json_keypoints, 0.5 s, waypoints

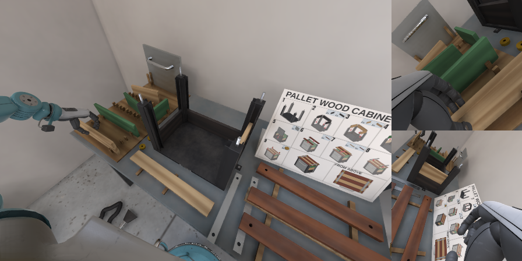R 399 -499 339, 0 0 -100, 64 76 0, 19, tips 17 23 106, 17 71 107, 6 44 74. L 412 614 81, 0 1 -100, -98 20 1, 25, tips 15 -27 124, 24 -67 126, 7 -67 125. Base. Head 20 49. Camera 170 27 562, 62 23 -75, 35 -94 0
{"right": {"points": [398.5, -499.6, 458.9, 386.1, -514.4, 338.9, 411.4, -484.3, 339.0], "thumb": [16.5, 22.8, 106.2], "index": [16.8, 70.7, 107.5], "middle": [6.1, 43.6, 73.9]}, "left": {"points": [412.9, 612.7, 200.8, 390.4, 618.3, 80.9, 434.5, 609.1, 80.7], "thumb": [14.9, -26.7, 124.4], "index": [23.8, -66.6, 125.6], "middle": [6.6, -67.0, 125.1]}, "base": [0.0, 0.0, 0.000], "head": [0.353, 0.850]}

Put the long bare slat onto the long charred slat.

{"right": {"points": [398.5, -499.6, 458.9, 385.9, -514.6, 338.9, 411.5, -484.2, 339.0], "index": [16.8, 70.9, 107.9], "middle": [6.1, 43.6, 74.1]}, "left": {"points": [412.9, 612.8, 201.0, 390.3, 618.4, 81.1, 434.6, 609.2, 80.9], "thumb": [15.0, -26.5, 124.5], "index": [23.7, -66.6, 124.9], "middle": [6.6, -67.1, 125.1]}, "base": [0.3, 0.0, -0.001], "head": [0.351, 0.851]}
